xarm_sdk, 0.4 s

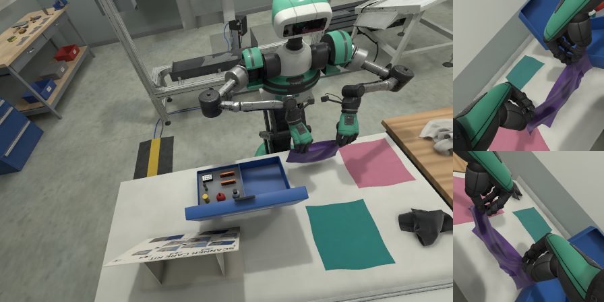R 423 -62 1005, 1 -1 -100, 94 33 0, 0, tips 15 40 123, 21 53 125, 4 52 125, -13 47 121, -28 50 109. L 423 100 1004, 1 0 -100, -94 34 -1, 0, tips 16 -42 123, 22 -54 126, 5 -52 125, -13 -48 122, -28 -50 109. Base. Camera 974 -364 1781, -62 -4 -78, 12 98 -14
right.set_servo_cartesian([422.6, -62.3, 1004.9, 179.9, 0.7, 109.2])
right.set_gripper_position(0)
right.move_thumb(15.0, 40.5, 123.3)
right.move_index(21.3, 52.6, 125.5)
right.move_middle(4.1, 52.3, 124.7)
right.move_ring(-12.6, 46.9, 121.1)
right.move_little(-28.0, 49.6, 109.4)
left.set_servo_cartesian([423.2, 100.1, 1004.4, -179.5, 0.0, -109.9])
left.set_gripper_position(0)
left.move_thumb(15.7, -41.7, 123.0)
left.move_index(21.8, -54.0, 125.8)
left.move_middle(4.6, -52.0, 124.6)
left.move_ring(-12.6, -47.6, 122.0)
left.move_little(-27.8, -49.6, 109.2)
base.move(0.0, 0.0, 0.0)

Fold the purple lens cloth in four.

right.set_servo_cartesian([439.6, -62.3, 979.7, 182.6, 0.6, 109.2])
right.move_thumb(16.3, 54.9, 117.6)
right.move_index(19.8, 43.7, 122.2)
right.move_middle(4.7, 48.9, 123.0)
right.move_ring(-12.6, 46.8, 121.1)
right.move_little(-27.9, 49.6, 109.4)
left.set_servo_cartesian([439.8, 100.5, 980.4, -182.3, -0.3, -109.8])
left.move_thumb(16.5, -54.8, 117.9)
left.move_index(20.4, -43.2, 121.6)
left.move_middle(4.7, -49.2, 123.3)
left.move_little(-27.8, -50.2, 109.2)
base.move(0.1, 0.0, 0.0)
